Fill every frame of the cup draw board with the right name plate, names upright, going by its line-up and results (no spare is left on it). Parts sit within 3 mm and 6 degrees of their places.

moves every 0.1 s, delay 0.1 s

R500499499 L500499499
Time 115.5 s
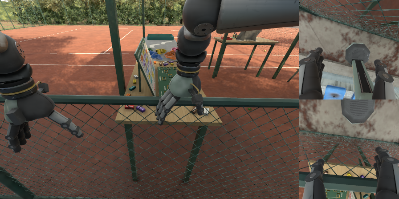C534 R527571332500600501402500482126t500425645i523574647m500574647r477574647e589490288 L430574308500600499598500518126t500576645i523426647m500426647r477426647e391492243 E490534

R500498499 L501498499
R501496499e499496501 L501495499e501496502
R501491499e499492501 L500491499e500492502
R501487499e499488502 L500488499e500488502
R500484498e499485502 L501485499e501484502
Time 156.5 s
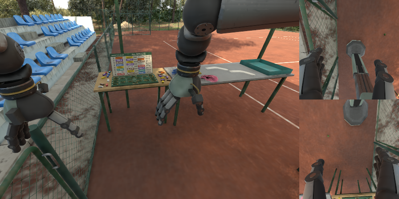C535 R527570332500600500402500482126t500425645i523574647m500574647r477574647e590490284 L430574308500600499598500518126t500576645i523426647m500426647r477426647e391492240 E490534

B550497500
B548497500
B547497501
B546498501
B544498500
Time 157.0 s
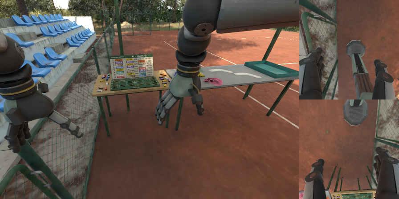C535 R527570332500600500402500482126t500425645i523574647m500574647r477574647e589490287 L430574308500600499598500518126t500576645i523426647m500426647r477426647e391492243 E490534

B542498500
B542497500
B539497501
B537497501
B537498500
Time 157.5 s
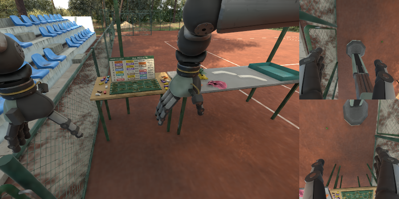C535 R527571332500600500402500482126t500425645i523574647m500574647r477574647e589490285 L430574308500600499598500518126t500576645i523426647m500426647r477426647e391492240 E490534

B535498500
B533498500
B531498501
B529499500
B528499500
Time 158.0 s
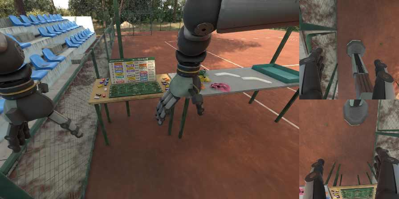C535 R527570332500600500402500482126t500425645i523574647m500574647r477574647e589490287 L430574308500600499598500518126t500576645i523426647m500426647r477426647e391492243 E490534

B525498500
B523498501
B521499500
B520499500
B517499500
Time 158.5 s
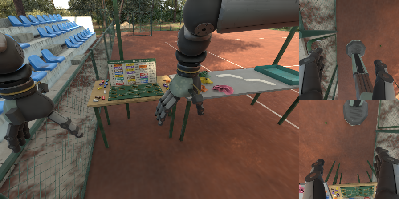C535 R527570332500600500402500482126t500425645i523574647m500574647r477574647e589490287 L430574308500600499598500518126t500576645i523426647m500426647r477426647e391492242 E490534

B516499500
B513499500
B511499500
B509499500
B507500500
